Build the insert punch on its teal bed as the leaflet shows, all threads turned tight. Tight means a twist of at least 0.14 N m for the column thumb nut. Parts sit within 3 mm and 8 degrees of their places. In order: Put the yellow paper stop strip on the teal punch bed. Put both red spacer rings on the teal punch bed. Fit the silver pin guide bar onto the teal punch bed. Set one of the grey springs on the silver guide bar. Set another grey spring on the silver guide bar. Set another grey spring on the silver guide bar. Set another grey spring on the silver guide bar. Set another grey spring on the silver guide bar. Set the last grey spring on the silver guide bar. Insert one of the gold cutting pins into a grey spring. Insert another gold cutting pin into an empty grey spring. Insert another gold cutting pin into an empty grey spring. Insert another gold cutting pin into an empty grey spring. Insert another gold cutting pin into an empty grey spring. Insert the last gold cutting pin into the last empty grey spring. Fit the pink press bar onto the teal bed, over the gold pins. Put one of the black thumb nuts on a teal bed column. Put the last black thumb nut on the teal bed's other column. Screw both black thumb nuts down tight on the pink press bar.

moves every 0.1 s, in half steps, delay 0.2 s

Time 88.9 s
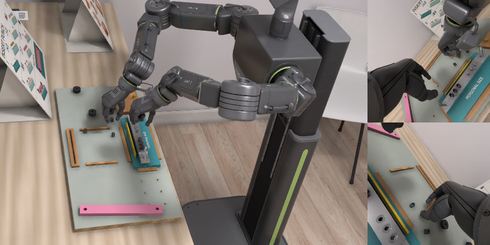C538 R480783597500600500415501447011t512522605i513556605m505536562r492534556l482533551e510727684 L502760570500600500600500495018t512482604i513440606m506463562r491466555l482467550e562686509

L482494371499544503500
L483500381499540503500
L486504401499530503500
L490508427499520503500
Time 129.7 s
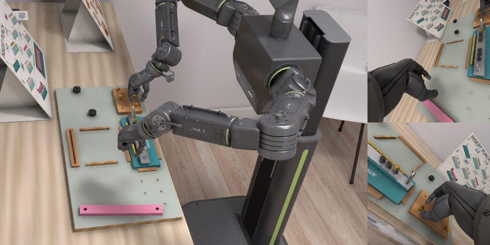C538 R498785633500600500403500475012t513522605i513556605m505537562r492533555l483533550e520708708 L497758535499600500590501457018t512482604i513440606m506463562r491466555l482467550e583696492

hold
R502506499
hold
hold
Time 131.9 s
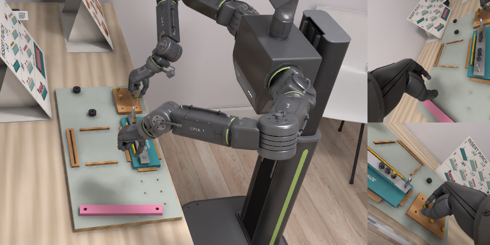C538 R498777632500600500403500475003t513528605i513550605m505537560r491534552l482534547e521706709 L497758535499600500590501457018t512482604i513440606m506463562r491466555l482467550e583696492

R504448372e450416358
R503492360e448438334
R505536372e453480343
R505574401e459524372
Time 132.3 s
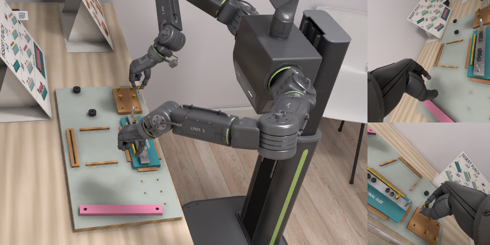C538 R498761618500600500403500475003t513528605i513550605m505537560r491534552l482534547e516693696 L497758535499600500590501457018t512482604i513440606m506463562r491466555l482467550e583696493

R504588437e468546412
R502578470
R503554489
hold
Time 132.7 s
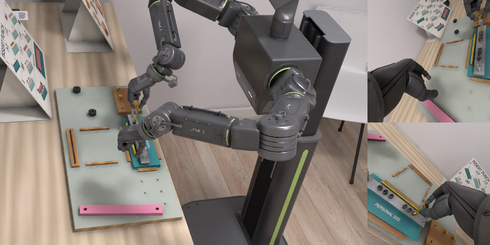C538 R498769601500600501403501475003t513528605i513550605m505537560r491534552l482534547e510692674 L497758535499600500590501457018t512482604i513440606m506463562r491466555l482467550e583696492

hold
hold
hold
hold
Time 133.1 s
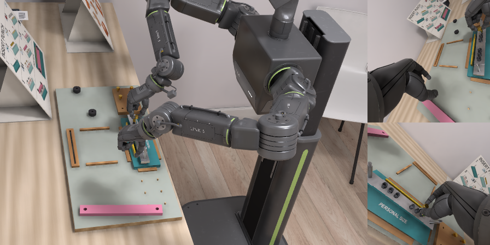C538 R498776599500600500403500475003t513528605i513550605m505537560r491534552l482534547e508697671 L497758535499600500590501457018t512482604i513440606m506463562r491466555l482467550e583696492

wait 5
R503500503
R503502503
R503504503
R503508503
R503512501
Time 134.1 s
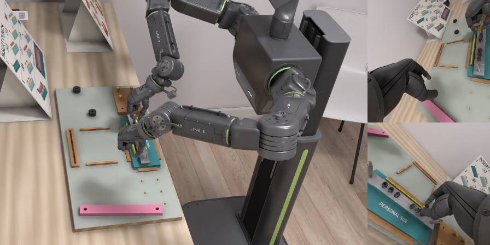C538 R499776599500600500403500475003t513528605i513550605m505537560r491534552l482534547e508697671 L497758535499600500590501457018t512482604i513440606m506463562r491466555l482467550e583696492

R501518502
R501520502
R501520502
R501518502
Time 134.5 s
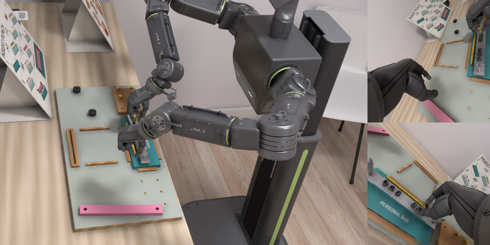C538 R499779599500600500403500475003t513528605i513550605m505537560r491534552l482534547e508698671 L497758535499600500590501457018t512482604i513440606m506463562r491466555l482467550e583696492

R501516502
hold
hold
Rt501504499m500500499
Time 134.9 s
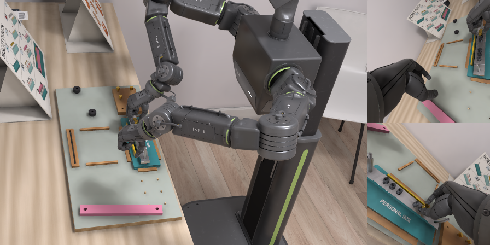C538 R499782599500600500403500475003t513528605i513550605m505537560r491534552l482534547e507700670 L497758535499600500590501457018t512482604i513440606m506463562r491466555l482467550e583696492

R503500501
hold
hold
R503500501t500502500i500498500
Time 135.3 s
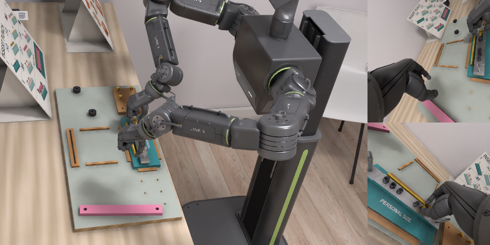C538 R499782599500600500403500475003t513528605i513550605m505537559r491534552l482534547e507701670 L497758535499600500590501457018t512482604i513440606m506463562r491466555l482467550e583696492

R503502503t499500500i500499500
Rt500499500i500501500
R501498502t500498500i500502500
R501484502t501498500i500503500
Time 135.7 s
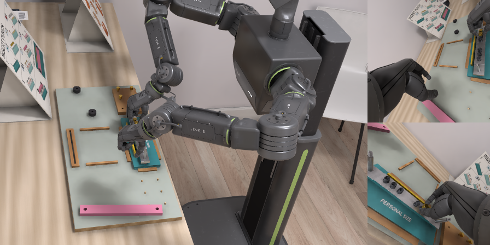C538 R499782599500600500403500475004t513527605i513550606m505537559r491534552l482534547e507701670 L497758535499600500590501457018t512482604i513440606m506463562r491466555l482467550e583696492

R499464504t500497500i499503500e506472511
R494438521t500496500i499505500m500500501r500500501l500500501e513456532
R486420545m500500502r500500502e522444560
R474426578m500500503l500499502e531452599
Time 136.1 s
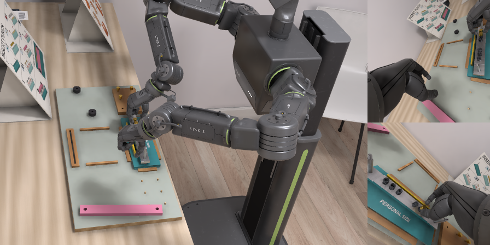C538 R499780599500600500403500475008t513525605i513553606m505537559r491534552l482534547e507700670 L497758535499600500590501457018t512482604i513440606m506463562r491466555l482467550e583696492

R463442609m500500502r500500502l500500501e542468625
R455466629
R452486639l501500501e559524649
R452508641e564556645
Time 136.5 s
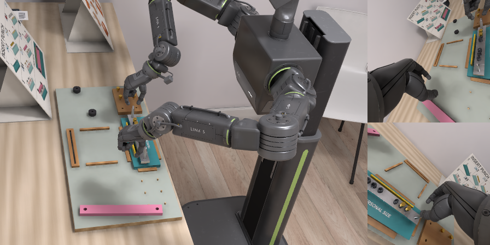C538 R494769611500600500403500475012t513522605i512556606m505537562r491534555l482533549e512692683 L497758535499600500590501457018t512482604i513440606m506463562r491466555l482467550e583696492

R453528636e565572632
R460556615e555580600
R469578591e539574565
R483578556e519558532
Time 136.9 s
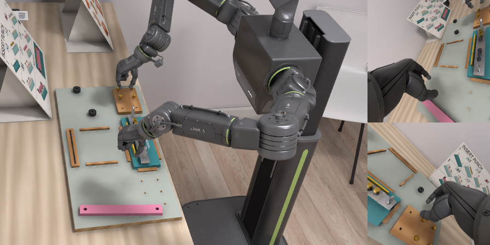C538 R486770632500600500403500475012t513522605i512556606m505537562r491534555l482533550e521698707 L497758535499600500590501457018t512482604i513440606m506463562r491466555l482467550e583696492

R491562530e506538511
R499536511e501524504
Re497512497
hold
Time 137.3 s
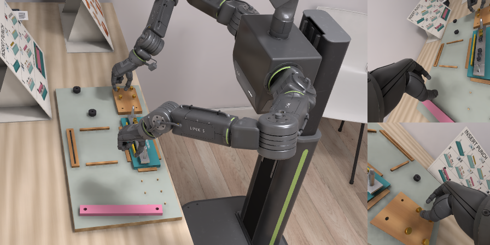C538 R482781642500600500403500475012t513522605i512556606m505537562r491534555l482533550e526708715 L496758535499600500590501457018t512482604i513440606m506463562r491466555l482467550e583696492

hold
hold
hold
hold
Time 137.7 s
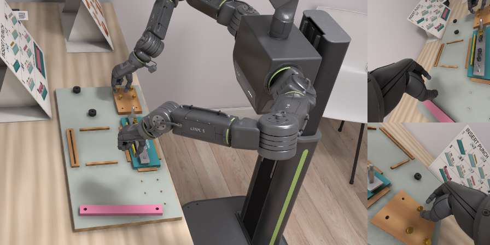C538 R482783642500600500403500475012t513522605i512556606m505537562r491534555l482533550e526710715 L497758535499600500590501457018t512482604i513440606m506463562r491466555l482467550e583696492

R503500501
R503506501
R502518499
R499528498
R499528498
R500522500
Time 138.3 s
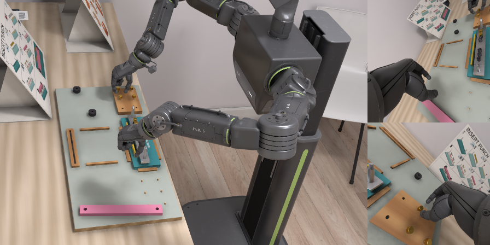C538 R482784642500600500403500475012t513522605i512556606m505537562r491534555l482533550e525710715 L497758535499600500590501457018t512482604i513440606m506463562r491466555l482467550e583696492

R503516501
hold
hold
hold
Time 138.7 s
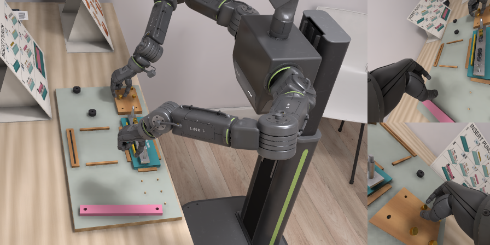C538 R482788642500600500403500475012t513522605i512556606m505537562r491534555l482533550e524712714 L496758535499600500590501457018t512482604i513440606m506463562r491466555l482467550e583696492

hold
Rt500504500i501496500
Rt500507500i501493500
hold
Rt500503499i500496499
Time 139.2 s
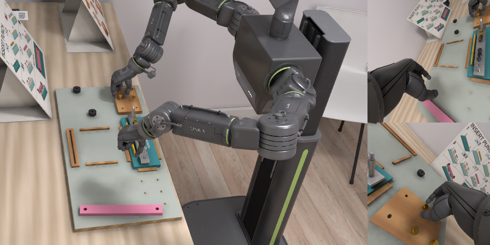C538 R482788642500600500403500475011t513523605i513556606m505537562r491534555l482533550e524712714 L497758535499600500590501457018t512482604i513440606m506463562r491466555l482467550e583696492

Rt500505499i500495499m500499499r500500499l500500499
Rm500499498r500500498l500500498
R502496499
R502484499m500500498r500500498
